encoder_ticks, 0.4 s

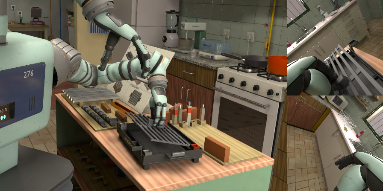R joints 145 40 -85 113 -108 99 -107, 339 55 1205, 0 0 -100, 100 0 0, 81, tips 13 -10 103, 18 89 104, 3 90 105. L joints -24 63 39 125 132 -94 0, 286 391 972, -10 -15 -98, -72 69 -3, 5, tips 10 -31 104, 15 -49 105, 3 -50 105. Torso joints 249. Base. Camera 644 -559 1340, -37 89 -27, 92 40 4
3701,2499,1085,3334,816,3174,833,81,13,-10,103,18,89,104,3,90,105,1776,2766,2495,3469,3553,977,2051,5,10,-31,104,15,-49,105,3,-50,105,249,0,0,2048

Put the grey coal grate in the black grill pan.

3700,2500,1085,3335,816,3174,833,81,13,-10,103,18,89,104,3,90,105,1785,2737,2455,3461,3505,990,2026,0,13,-58,90,17,-31,96,4,-39,100,250,0,0,2048
